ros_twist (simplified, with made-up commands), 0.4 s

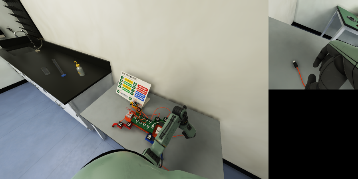R 208 -524 115, 16 -12 -98, -93 -35 -11, 12, tips 23 34 129, 23 78 130, 8 53 90, -14 49 79. Base. Head -24 44. Camera 105 -33 869, 66 -29 -69, -40 -92 0

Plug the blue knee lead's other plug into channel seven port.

twist: {linear: {x: 0.000, y: -0.057, z: -0.102}, angular: {x: -0.58, y: 0.11, z: -0.96}}
gripper: {position: 0.012}
thumb: {thumb_x: 0.000, thumb_y: 0.000, thumb_z: 0.000}
index: {index_x: 0.000, index_y: 0.000, index_z: 0.000}
middle: {middle_x: 0.000, middle_y: 0.000, middle_z: 0.000}
ring: {ring_x: 0.000, ring_y: 0.000, ring_z: 0.000}
cmd_vel: {linear: {x: 0.000, y: 0.000}, angular: {z: 0.000}}
head: {pan: 0.00, tilt: 0.00}
